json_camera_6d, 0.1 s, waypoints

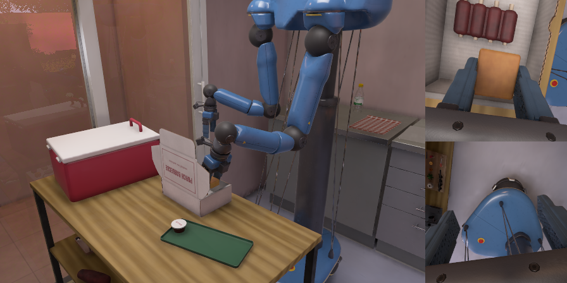R -17 -48 1759, -2 93 36, 34 -33 88, 94. L -5 145 1218, -22 78 59, 73 -27 63, 44. Base. Camera 674, -2 -93 -36
{"right": {"position": [-0.017, -0.048, 1.759], "rotation": [-0.939, -0.147, 0.312, 0.344, -0.334, 0.878], "gripper": 0.094}, "left": {"position": [-0.005, 0.145, 1.218], "rotation": [-0.646, -0.566, 0.512, 0.732, -0.267, 0.627], "gripper": 0.044}, "base": [0.000, 0.000, 0.000]}

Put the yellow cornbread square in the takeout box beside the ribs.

{"right": {"position": [-0.017, -0.048, 1.759], "rotation": [-0.939, -0.147, 0.312, 0.344, -0.334, 0.878], "gripper": 0.094}, "left": {"position": [-0.005, 0.154, 1.220], "rotation": [-0.649, -0.572, 0.501, 0.725, -0.266, 0.635], "gripper": 0.043}, "base": [0.000, 0.000, -0.001]}
